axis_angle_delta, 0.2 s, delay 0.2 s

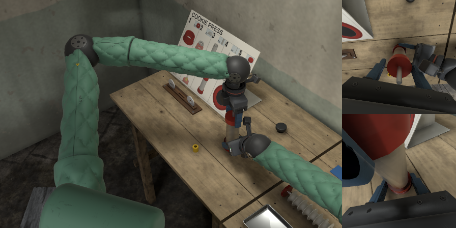R 686 357 27, 15 75 -64, 98 -19 -1, 60. L 686 364 152, 0 1 -100, -29 -96 -1, 69. Base. Camera 34 -368 1117, 35 63 -69, 84 -54 -7

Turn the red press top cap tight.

right position: 0.0 0.0 0.0; rotation: -0.36 -0.92 0.12 0.2; gripper: 5.0
left position: 0.0 -0.1 0.0; rotation: 0.00 0.00 1.00 36.9
base: 0.0 0.0 0.0
